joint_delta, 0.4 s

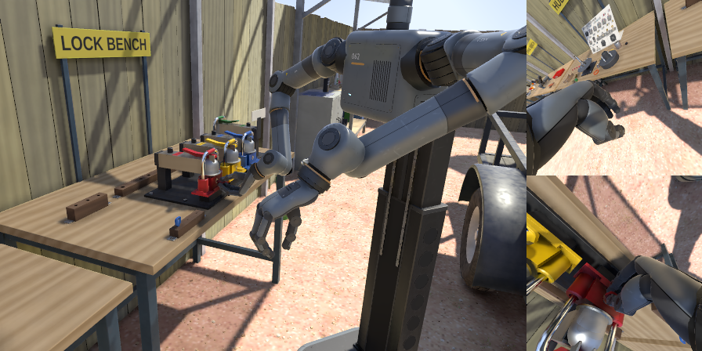R joints 22 69 -90 106 -19 -74 -39, 423 -401 941, 77 -64 0, 1 1 -100, 1, tips 16 38 123, 24 54 125, 6 56 125, -13 49 121. L joints 63 88 -97 117 35 -29 70, 558 298 1071, 0 0 -100, -99 17 0, 24, tips 17 -27 124, 25 -67 125, 6 -67 125, -14 -67 121. Torso joints 863. Base. Camera 867 882 1437, -41 -85 -33, -91 42 3

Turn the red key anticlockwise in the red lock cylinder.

R500500500500500499500506t500497500i500504500m500504500r500504500 L500500500500500500500501t500500500i500499500m500500500r500500500 B500500500
